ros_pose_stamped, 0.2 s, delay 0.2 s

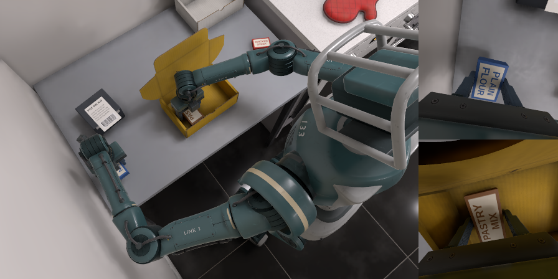R 487 119 18, 0 0 -100, -6 -100 0, 70. L 478 451 63, 0 0 -100, -4 -100 0, 54. Base. Camera 61 410 1121, 25 -23 -94, -67 -74 1
right_pose: {position: {x: 0.4874, y: 0.1188, z: 0.0179}, orientation: {x: 0.999, y: -0.032, z: 0.002, w: 0.001}}
right_gripper: {position: 0.0697}
left_pose: {position: {x: 0.4775, y: 0.4506, z: 0.0633}, orientation: {x: -1.000, y: 0.022, z: 0.001, w: 0.002}}
left_gripper: {position: 0.0540}
base: {forward: 0.0000, left: 0.0000, turn_left: 0.000}

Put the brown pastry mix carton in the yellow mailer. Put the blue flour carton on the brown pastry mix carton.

right_pose: {position: {x: 0.4873, y: 0.1181, z: 0.0701}, orientation: {x: 0.999, y: -0.033, z: 0.003, w: 0.001}}
left_pose: {position: {x: 0.4800, y: 0.3972, z: 0.0814}, orientation: {x: -1.000, y: 0.022, z: 0.001, w: 0.001}}
left_gripper: {position: 0.0518}
base: {forward: -0.0001, left: 0.0000, turn_left: 0.000}
